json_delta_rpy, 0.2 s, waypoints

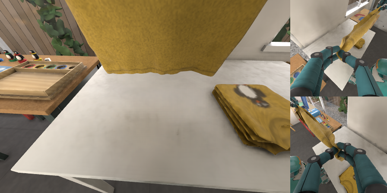R 408 -221 492, 46 67 -58, 79 -61 -9, 0, tips 0 -10 146, 12 3 147, -12 4 146. L 406 225 496, 45 -67 -59, -80 -60 7, 0, tips 0 7 146, 12 -5 147, -12 -5 147. Base. Head 3 42. Camera 187 6 263, 74 4 -67, 5 -100 0

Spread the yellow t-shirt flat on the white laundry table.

{"right": {"position": {"x": 5.6, "y": -2.3, "z": -2.8}, "rotation": {"roll": 0.1, "pitch": 0.3, "yaw": 0.0}, "thumb": {"thumb_x": 0.0, "thumb_y": 26.0, "thumb_z": -15.0}, "index": {"index_x": 0.0, "index_y": -21.6, "index_z": -11.8}, "middle": {"middle_x": 0.0, "middle_y": -18.6, "middle_z": -10.2}}, "left": {"position": {"x": 5.6, "y": -2.1, "z": -1.9}, "rotation": {"roll": 0.1, "pitch": 0.3, "yaw": 0.0}, "thumb": {"thumb_x": 0.0, "thumb_y": -26.9, "thumb_z": -16.3}, "index": {"index_x": 0.0, "index_y": 21.7, "index_z": -11.6}, "middle": {"middle_x": 0.0, "middle_y": 20.8, "middle_z": -11.0}}, "base": {"forward": -17.8, "left": 6.1, "turn_left": -0.1}}
